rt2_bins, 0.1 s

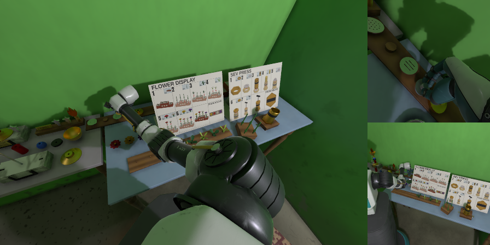R 658 -388 44, 0 0 -100, 96 -29 0, 8, tips 15 33 124, 24 58 126, 7 55 125, -10 40 63, -21 39 57. Base. Head -56 47. Camera 72 -86 642, 33 -55 -76, -83 -56 4

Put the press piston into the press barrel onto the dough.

0 127 122 145 125 121 122 255 128 128 128 128 128 128 128 128 128 128 128 128 128 128 128 128 128 128 128 128
